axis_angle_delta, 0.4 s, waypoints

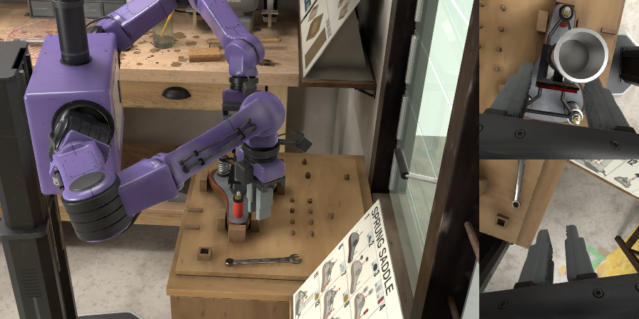R 410 -351 1037, 0 0 -100, 42 -91 0, 19. L 415 -26 1001, -7 -37 -93, -98 18 0, 60. Base. Camera 245 -1369 1793, 10 84 -53, 99 -12 1

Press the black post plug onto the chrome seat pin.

right position: 0.0 0.0 0.0
left position: 0.3 1.4 1.1; rotation: -0.71 0.70 -0.08 0.2
